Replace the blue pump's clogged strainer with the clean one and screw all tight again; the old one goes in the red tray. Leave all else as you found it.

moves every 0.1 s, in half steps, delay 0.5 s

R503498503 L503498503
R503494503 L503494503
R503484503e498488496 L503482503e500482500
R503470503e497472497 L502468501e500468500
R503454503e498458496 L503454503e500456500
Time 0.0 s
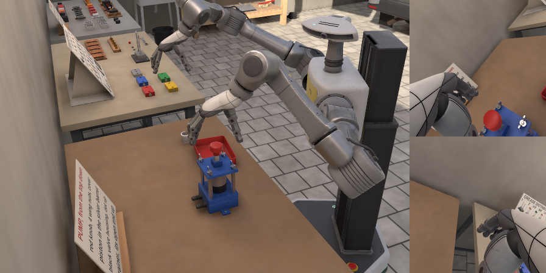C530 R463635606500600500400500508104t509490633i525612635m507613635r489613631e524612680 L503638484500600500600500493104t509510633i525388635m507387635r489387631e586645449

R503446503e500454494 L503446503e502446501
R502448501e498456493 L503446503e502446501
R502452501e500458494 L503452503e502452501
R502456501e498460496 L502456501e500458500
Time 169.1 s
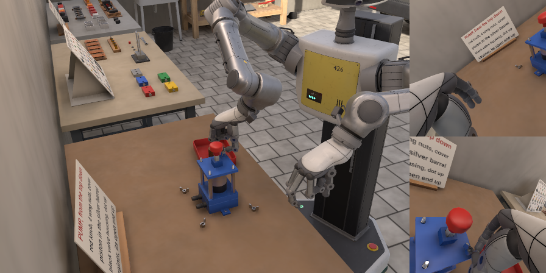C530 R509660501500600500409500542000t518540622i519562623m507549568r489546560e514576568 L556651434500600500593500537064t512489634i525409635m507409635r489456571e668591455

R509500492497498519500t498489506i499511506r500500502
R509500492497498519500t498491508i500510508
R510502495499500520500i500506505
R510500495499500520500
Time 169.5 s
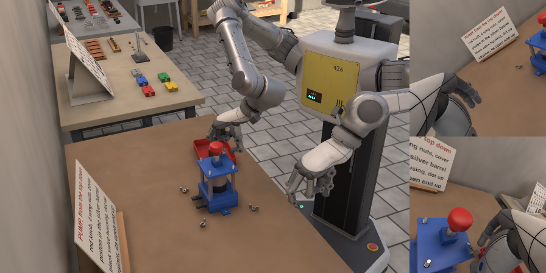C530 R509660500494600500409495541019t516526622i517576623m507548577r489544568e516575567 L556651434500600500593500537064t512489634i525409635m507409635r489456571e668591455

R509500492t500499500
R509500492499498504500t500499500
R511502496
R513500503499500502500
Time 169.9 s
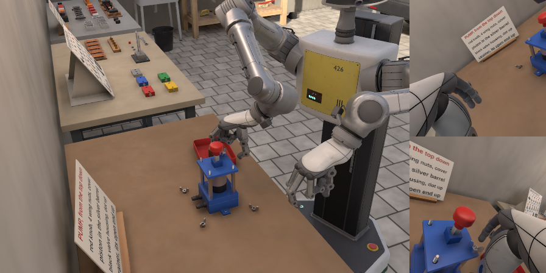C530 R511660498480598498410483541039t513513629i516590631m507547580r489544571e522575562 L556651434500600500593500537064t512489634i525409635m507409635r489456571e668591455

R513498506
R513498506
R509498505
hold
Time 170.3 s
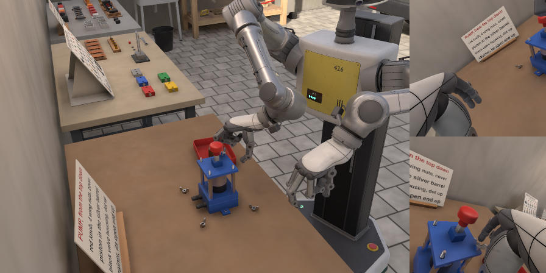C530 R512661496473596497412476540041t513512630i516591631m507547580r489544571e527575558 L556651434500600500593500537064t512489634i525409635m507409635r489456571e668591455

hold
hold
Ri500498500 Lt499502501i499497501m500505498
Lt499508501i497490501m499520489
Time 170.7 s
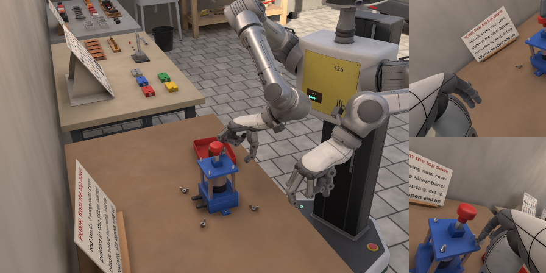C530 R515661497472596497412476540042t513511630i516592631m507547580r489544571e528575558 L556651434500600500593500537064t512489634i525409635m507409635r489456571e668591455

Lt497515500i493483500m499539467
Lt497517498i493483498m500534458
Lt498512498m501519461
Ri500497500 Li497496499
Lm500501491
Lt500501500m500500497
